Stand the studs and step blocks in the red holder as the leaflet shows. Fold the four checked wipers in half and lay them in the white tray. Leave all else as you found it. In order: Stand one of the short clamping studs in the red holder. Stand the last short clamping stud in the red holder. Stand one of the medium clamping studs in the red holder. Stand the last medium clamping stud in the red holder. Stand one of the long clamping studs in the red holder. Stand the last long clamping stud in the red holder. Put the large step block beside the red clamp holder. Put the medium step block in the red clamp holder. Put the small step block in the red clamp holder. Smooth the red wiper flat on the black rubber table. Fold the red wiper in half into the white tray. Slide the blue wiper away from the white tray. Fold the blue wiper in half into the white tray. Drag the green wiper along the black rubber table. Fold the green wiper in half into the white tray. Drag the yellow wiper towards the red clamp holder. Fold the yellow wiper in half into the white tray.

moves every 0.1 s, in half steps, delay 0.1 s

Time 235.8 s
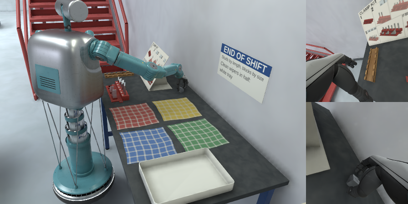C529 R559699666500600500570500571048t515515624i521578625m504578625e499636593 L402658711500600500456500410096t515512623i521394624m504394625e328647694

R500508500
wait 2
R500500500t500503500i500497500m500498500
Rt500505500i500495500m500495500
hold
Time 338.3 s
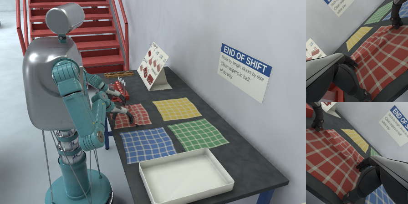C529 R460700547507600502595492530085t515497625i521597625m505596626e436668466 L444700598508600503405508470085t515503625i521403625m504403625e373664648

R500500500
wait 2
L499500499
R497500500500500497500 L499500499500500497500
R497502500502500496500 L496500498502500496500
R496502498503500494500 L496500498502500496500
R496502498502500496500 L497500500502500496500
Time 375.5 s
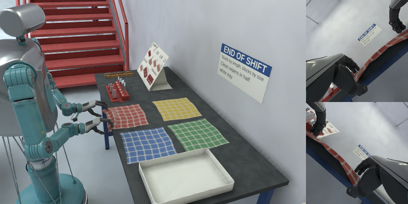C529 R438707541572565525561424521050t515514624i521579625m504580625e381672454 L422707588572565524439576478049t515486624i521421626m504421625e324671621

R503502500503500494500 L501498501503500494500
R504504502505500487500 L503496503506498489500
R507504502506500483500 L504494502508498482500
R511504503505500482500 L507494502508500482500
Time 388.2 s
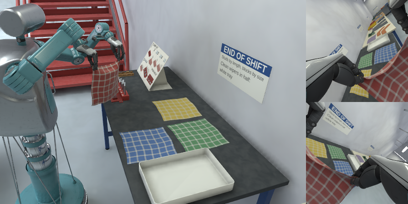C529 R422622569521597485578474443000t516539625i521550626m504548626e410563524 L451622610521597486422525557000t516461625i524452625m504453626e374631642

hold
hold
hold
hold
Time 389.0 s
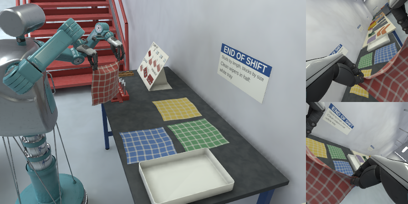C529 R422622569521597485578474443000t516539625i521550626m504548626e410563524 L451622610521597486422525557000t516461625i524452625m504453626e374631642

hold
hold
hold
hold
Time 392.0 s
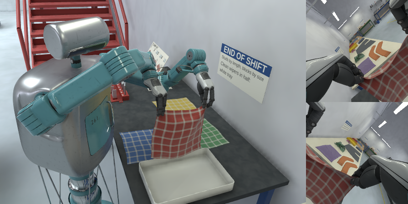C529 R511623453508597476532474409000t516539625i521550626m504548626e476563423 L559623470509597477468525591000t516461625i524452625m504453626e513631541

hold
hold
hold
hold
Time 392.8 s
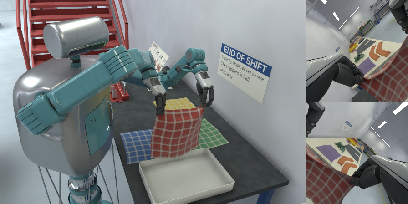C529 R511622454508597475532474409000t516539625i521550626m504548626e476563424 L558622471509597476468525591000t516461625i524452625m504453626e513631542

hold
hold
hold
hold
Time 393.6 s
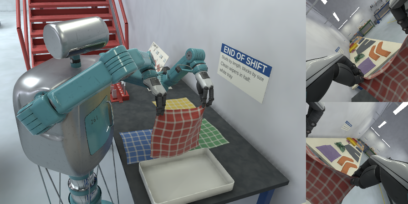C529 R511622454508597475532474409000t516539625i521550626m504548626e476563424 L558622471509597476468525591000t516461625i524452625m504453626e513631542

hold
hold
hold
hold
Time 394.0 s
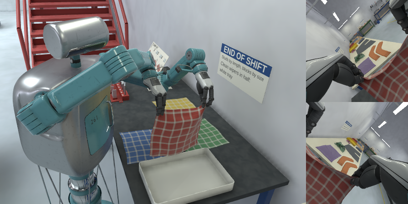C529 R511622454508597475532474409000t516539625i521550626m504548626e476563424 L558622471509597476468525591000t516461625i524452625m504453626e513631542

hold
hold
hold
hold
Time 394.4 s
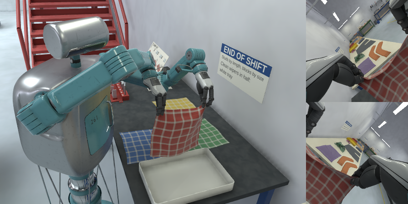C529 R511622454508597475532474409000t516539625i521550626m504548626e476563424 L558622471509597476468525591000t516461625i524452625m504453626e513631542

hold
hold
hold
hold
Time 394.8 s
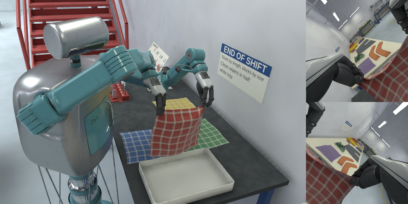C529 R511622454508597475532474409000t516539625i521550626m504548626e476563424 L558622471509597476468525591000t516461625i524452625m504453626e513631542

hold
R500502500 L503502500
R499506499503500500500 L504506499
R500510497 L507510496501500501500
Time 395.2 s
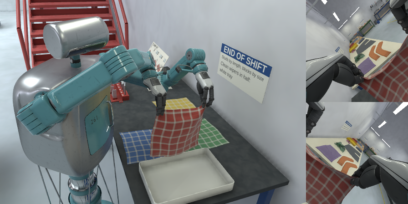C529 R511623454508597476532474409000t516539625i521550626m504548626e476563424 L559623471509597476468525591000t516461625i524452625m504453626e513631542

R502512493503500500500e509512486 L509514495
R503516492504500502500e514518482 L510516496504500502500
R506520492504500502500e514518482 L512520495
R506522492504500502500e512518486 L510520493504500502500
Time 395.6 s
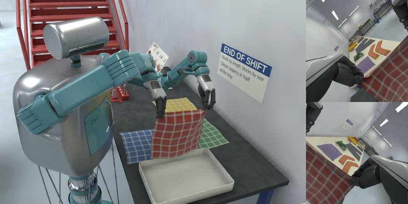C529 R511626453508597478533477408000t516539625i521550626m504548626e478565421 L561626470508597478467523592000t516461625i524452625m504453626e513631541

R503524492e512520484 L510524493504500502500
R503526492504500502500e513522485 L510526493504500502500
R502526490e514524482 L509528492504500502500
R500528489503500500500e514526482 L506530492
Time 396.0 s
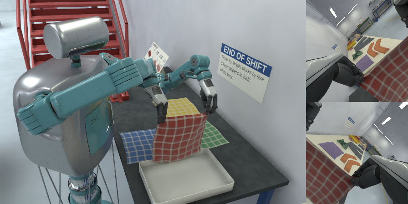C529 R512631451507598481533480408000t516539625i521550626m504548626e481569418 L563631469506598481467520592000t516461625i524452625m504453626e513632539

R500530489503500500500e513528485 L506530492503500500500
R500530489504500502500 L507530490503500500500
R502530487e511526479 L506530489504500502500
R505528485504500502500e511528476 L506528486504500502500
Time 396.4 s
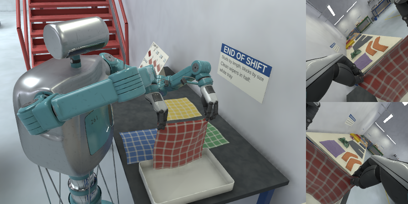C529 R512637449506598484533482407000t516539625i521550626m504548626e483574414 L564637467506598483467518593000t516461625i524452625m504453626e512634538

R505528482506500503500e510526475 L506526483506500500500
R505524479e508526473 L509524481506500500500
R507522475504500502500e508530468 L511520476506500500500
R507522472504500502500 L510522472
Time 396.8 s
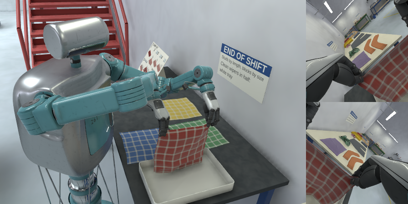C529 R514643445505599486533485407000t516539625i521550626m504548626e485580409 L565643463504599487467514593000t516461625i524452625m504453626e513635535

R510520469504500502500 L511520471503500500500
R510522469504500502500e501522466 L511522471504500502500
R510524469503500503500 L513522469
R508528468503500503500e498506474 L513526469503500500500
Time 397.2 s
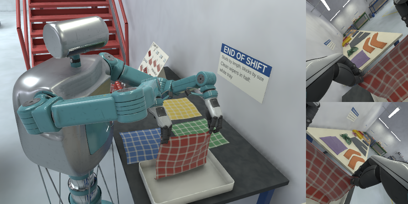C529 R516647439504599490533489406000t516539625i521550626m504548626e486585402 L567647457503599489467511594000t516461625i524452625m504453626e513634529

R508530468e495490483 L511532471
R510530469e496482487 L511532471
R510530469503500500500e493482487 L513530469501498499500
R508534471 L511534471
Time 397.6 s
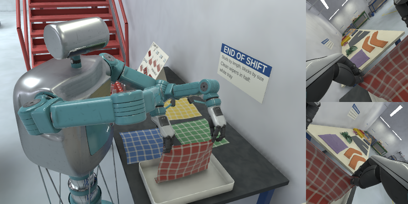C529 R518654433503600491533490406000t516539625i521550626m504548626e485584398 L569654451503600491467510594000t516461625i524452625m504453626e514634524

R508536471 L510534472501500499500
R510538472 L512536475
R508536473 L511538476
R507536475 L508538476
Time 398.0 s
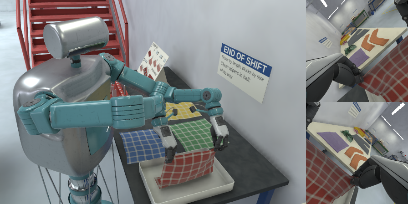C529 R520661427503600492533491406000t516539625i521550626m504548626e485586394 L572661445503600492467509594000t516461625i524452625m504453626e513634518

R507538475e502532485 L508538476
R507536478e499526482 L508534479
R507530480 L509528483
R503520486 L506520489
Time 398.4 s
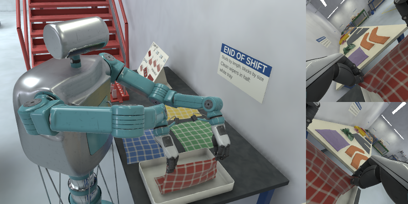C529 R522669422503600492533491406000t516539625i521550626m504548626e485591391 L573669440503600492467509594000t516461625i524452625m504453626e512634513

R502514490 L505512493
L502506496
hold
hold
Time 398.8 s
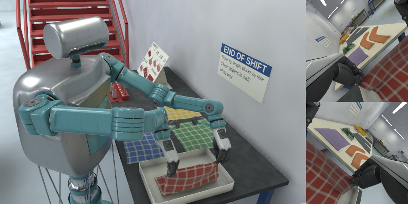C529 R522671421503600492533491406000t516539625i521550626m504548626e485593390 L574671439503600492467509594000t516461625i524452625m504453626e512634510

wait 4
R498502504 L500500506
R497504508497500500500 L498502510497500500500
R494506517494500500500 L495508518496500498500
R490510525493500498500 L490512525494500497500
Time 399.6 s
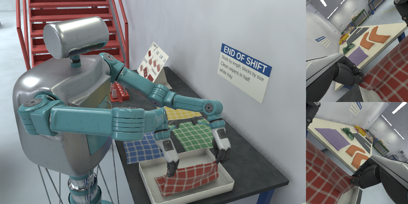C529 R522672421503600491533491406000t516539625i521550626m504548626e486594391 L573671439503600491467510594000t516461625i524452625m504453626e511635511

R487514531493500498500 L487516533493500498500
R487518533492500497500e508526536 L486518535493500498500
R489520535492500497500e507540531 L486520535492500497500
R489522535492500497500e506550530 L487522533492500497500
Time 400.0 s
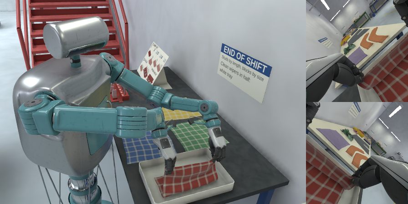C529 R520674427505599486533485407000t516539625i521550626m504548626e487597398 L571675445505599487467514593000t516461625i524452625m504453626e509642519

R489524532492500497500e503552530 L489524535492500497500
R489526532492500497500e500552530 L489526532493500498500
R490526528493500498500e497552527 L489526529492500500500
R492528527493500498500e495550527 L490528525493500498500
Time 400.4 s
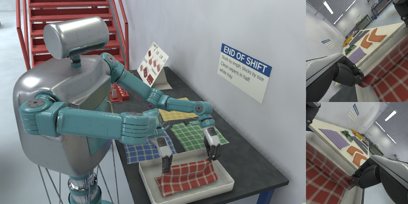C529 R518679434507598480532479408000t516539625i521550626m504548626e488608404 L569679451507598481468521592000t516461625i524452625m504453626e505648527

R492528524493500498500e494544529 L492526524492500497500
R491528522493500495500 L492528524492500497500
R492528521493500495500 L492528521493500498500
R493528520493500498500 L493528520494500497500
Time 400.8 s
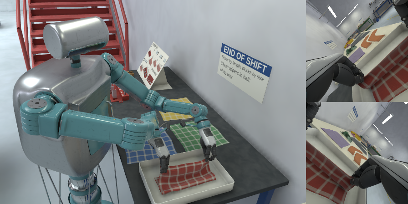C529 R516685439509597475532474409000t516539625i521550626m504548626e487617410 L567685456509596475468527591000t516461625i524452625m504453626e500653533

R492526518494500500500 L494528517494500497500
R494526517496498498500 L495526515496500498500
R495526513496498498500 L497526514496500498500
R495526510496500498500 L497526511496500498500
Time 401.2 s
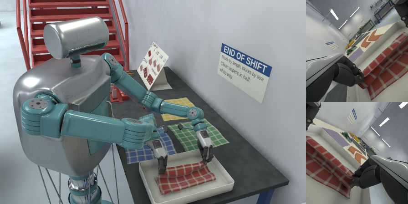C529 R515691442510595471532469410000t516539625i521550625m504548626e485622417 L565691460511595471468531590000t516461625i524452625m504453626e496657536

R497522508496500498500 L498524510496500498500
R497518508497500497500 L498518507496500498500
R497514506 L497514506
R498510504499500499500 L498508504
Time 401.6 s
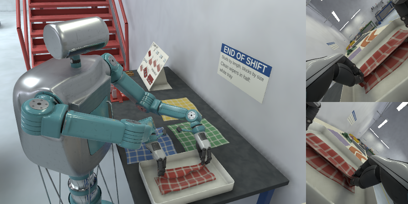C529 R514695444511594468531466411000t516539625i521550625m504548626e484626421 L565696462512594468469534589000t516461625i524452625m504453626e494659537

L500504503
hold
L500502500
hold
hold
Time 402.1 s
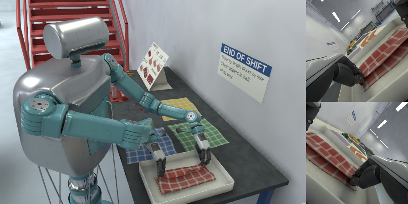C529 R514697445512594468531466411000t516539625i521550625m504548626e483627422 L565697463512594468469534589000t516461625i524452625m504453626e493659537

hold
R499500501503500503500 L501500501501500501500
R498502504506500503500e499506490 L500500503506500503500
R498502507508500503500e498510486 L498502507508500503500
R497504508511500503500 L497502508511500503500
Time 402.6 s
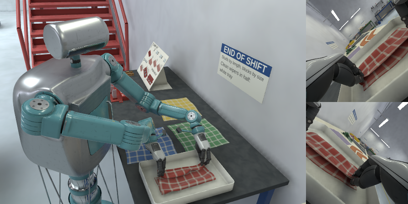C529 R514697445510595470532468411000t516539625i521550625m504548626e483627421 L564697463510595470468531589000t516461625i524452625m504453626e494659537

R495502507511500503500e498508483 L498502507511500503500
R498502504508500503500e498510486 L500500506508500503500
hold
R499502501
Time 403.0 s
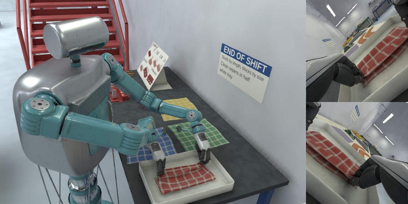C529 R513697447508597477532475409000t516539625i521550626m504548626e483629418 L564697465508597477468525591000t516461625i524452625m504453626e495657537

L500500500
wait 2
Rt500517494i499489496m500496497 Lt501484494i496509496m501505497
Rt500509496i500496498m500501498 Lt500491496i497503498m501499498
Rt499501499i500504500m500507500 Lt499499499i498494500m500493499
Rt499498499i500509501m500509500 Lt499503500i499492501m500491500
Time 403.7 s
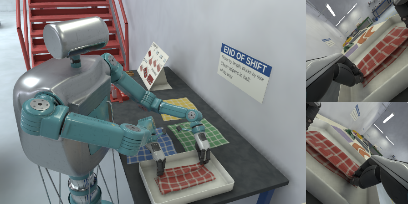C529 R513697447508597477532475409000t516538625i521550625m504548625e483629418 L564697465508597477468525591000t516460624i522450625m504451625e495657537

Rt499500499i500511501m500508501 Li499493500m500492500
Ri500512500 Lt500503500i499495499
Ri500506499m500501500 Li500498500m500499500
Ri500499499 Li500500501
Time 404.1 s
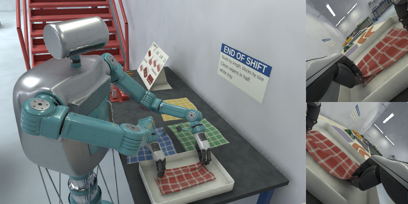C529 R513698447508597477532475409006t515537624i521558627m504557625e483629418 L564697465508597477468525591005t515463624i521443625m504442625e495657537

Rt500497500i500498499m500502500 Lt500502500i500499500m500499500
Li500499500m500498500
Rt500495500i500503500m500504500 Lt500504500i500496499m500496500
Rm500503500
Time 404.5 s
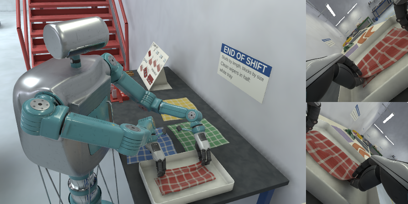C529 R513698447508597477532475409009t515535624i521559625m504559625e483629418 L564697465508597477468525591008t515465624i521441625m504441625e495657537

Li500498500
hold
Rt500497500i500503500m500503500 Lt500503500i500497500m500497500
hold
Ri500502500 Li500498500
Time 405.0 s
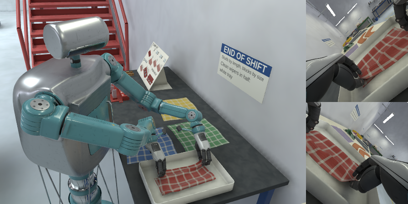C529 R513698447508597477532475409015t515532624i521562626m504562625e483629418 L564697465508597477468525591015t515468624i521438625m504438625e495657537

hold
R500498500t500498500i500502500m500503500 Lt501503500i500497500m500497500
hold
Ri500502500 Li500498500m500498500
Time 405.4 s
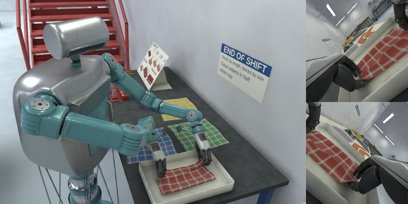C529 R513697447508597477532475409022t515528624i521565625m504566625e483629418 L564697465508597477468525591023t515472624i521434625m504434625e495657537

hold
Rt500497500i500503500m500502500 Lt500502500i500498500m500498500
Rm500502500 Lt500502500
Li500498500m500498500
hold
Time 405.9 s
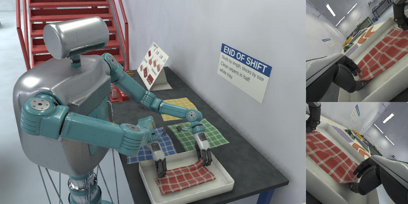C529 R513697447508597477532475409028t515525624i521569625m504568625e483629418 L564697465508597477468525591028t515474624i521432625m504432625e495657537

Rt500497500i500503500m500503500 Lt500503500i500497500m500497500
hold
Ri500502500 L500498500
hold
R500498500t501498501i500502500m500502500 L500498500t500502500i500498500m500498500
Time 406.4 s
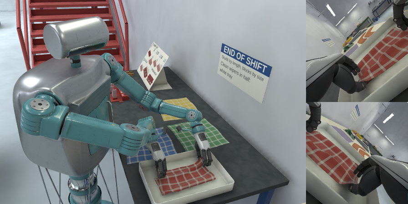C529 R513697447508597477532475409033t514523624i521571626m504571625e483629418 L564697465508597477468525591033t515477624i521429625m504429625e495657537

R499494501503500500500 L500494500503500500500t500502500
R499486501504500502500t500497500i500503500m500503500 L500486500504500502500t500503500i500497500m500497500
R500480500506500503500t500498500 L499480501506500503500
R501474501507500502500t500496500i500503500m500503500e508480488 L500476503507500502500t500504500i500496500m500497500
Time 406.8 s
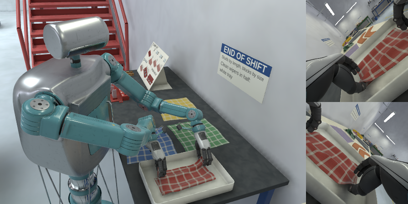C529 R513695447508597479533477408038t515521624i521574626m504574625e483628417 L564695465507597479467523592037t515479624i521427625m504426625e496657538

R501472501507500502500e509474486 L500472503507500502500
R500466500508500503500t500495500i500504500m500504500e511472485 L500466500508500503500t500505500i500496500m500496500
R501458499508500503500e511466479 L501458499508500503500
R502448496508500503500t500496500i500504500m500504500e511460476 L502448496508500503500t500505500i500496500m500495500
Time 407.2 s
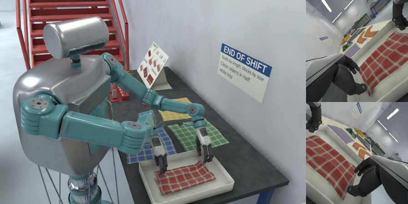C529 R513689447506599484533483407046t515516625i521577626m504577625e485624414 L564689465506599484467517593046t515483624i521423625m504423625e498654538

R500442494510500505500t500496500i500504500m500504500e511456474 L502442496511500503500i500496500
R500440494513500505500t500496500i500504500m500504500e510456472 L502438493513500505500t500504500i500496500m500496500
R503438494513500505500t500496500i500504500m500504500e507456472 L502438493513500505500t500504500i500496500m500496500
R503438494510500505500t500496500i500504500m500504500e504458475 L502438493511500503500t500504500i500496500m500496500
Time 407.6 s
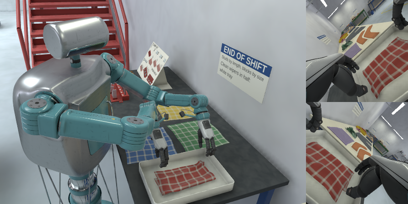C529 R513675447503600493534493406056t515511625i521582626m504582625e488612406 L564675464503600493467507594056t515488624i521418625m504417625e505647536

R502442496510500505500e502460476 L502440496510500505500
R500452497508500503500e501466480 L502450496508500503500
R500466497506500503500e501476486 L502466496506502503500t501501500
R500480497504502502500 L500480497504502502500
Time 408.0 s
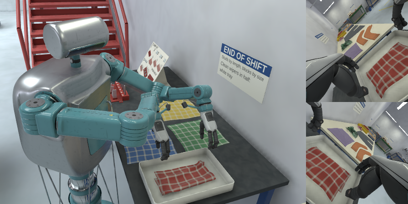C529 R513665446501600499534499406061t515509625i521585626m504585625e488606403 L564665464501600499467501594061t515491624i521415625m504415625e509642534

R501492499
R501498499500500500500 Lt500501500
R500500500
hold
Rt500502500i500498500m500498500
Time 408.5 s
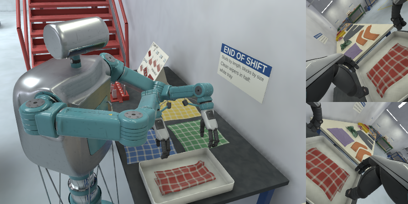C529 R513664446500600500533500406062t515509625i521585626m504585625e488605401 L564664464500600500467500594062t515492624i521415625m504415625e510640533

R501508499500498500500t501504500m500499500
R500516494500494500500t500502500m500498500
R499528490500490500500t500501500
R499538487499486499500t500505500i500497500m500497500
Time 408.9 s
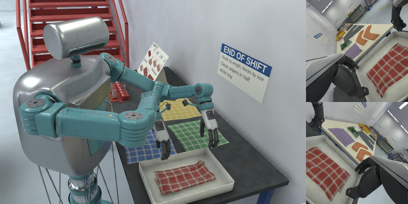C529 R514666445500600500536500407058t515511625i521583626m504584625e488605401 L564664464500600500467500594062t515492624i521415625m504415625e510640533

R499550484499484499500t500501500i500498500e498498489
R500556479497482500500t500504500i500495500m500495500e498492489
R501556477497480500500t500504500i500495500m500495500e496504484
R500558479499478499500i500495500m500495500e495518480
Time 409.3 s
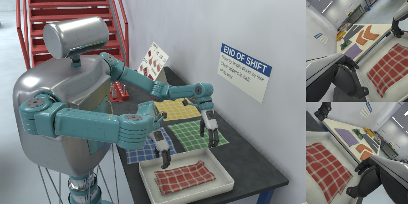C529 R514676441501600498547498412051t515514625i521580626m504580625e487606398 L564664464500600500467500594062t515492624i521415625m504415625e510640533

R500558479500478500500t500504500i500494500m500495500e495522480
R499556482500480500500t500504500m500495500e495522483
R499552484499484499500t500500499i500499500m500499500e495522488
R499544487499488499500t500505499i500496499m500498499
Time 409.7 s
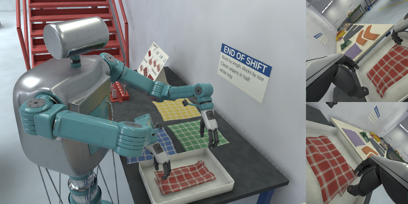C529 R514688437501600498560497420040t515519625i521573626m504573625e486610394 L564664464500600500467500594062t515492624i521415625m504415625e510640533

R499536493t500502500i500499500m500499500
R500530497500498500500t500503500i500497500e494528497
R500524500t500507499i500495499m500497500e493530495
R500520500t499500500i500501500m501500500e493526495
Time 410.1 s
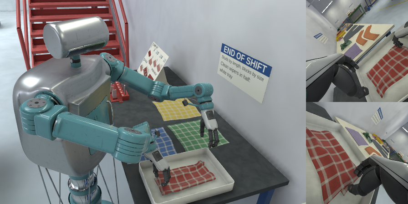C529 R513696436502600497563497423035t515522624i521571625m504572625e485615394 L564664464500600500467500594062t515492624i521415625m504415625e510640533

R500514500t500498500e496516498
R500508500m500501500
R501504499
hold
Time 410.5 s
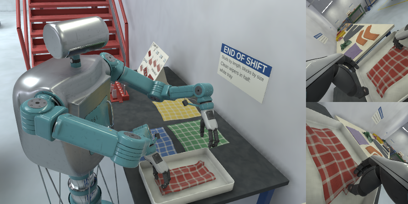C529 R513698436502600497563497423036t515521624i521572625m504572625e484619393 L564664464500600500467500594062t515492624i521415625m504415625e510640533

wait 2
R500502500
R497504500
R497506500
R497506500
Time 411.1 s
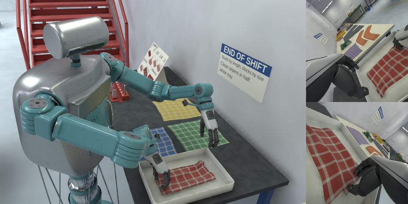C529 R513699436502600497563497422037t515521624i521572625m504572625e484619393 L564664464500600500467500594062t515492624i521415625m504415625e510640533

R500506500
R500504500
R500502500
hold
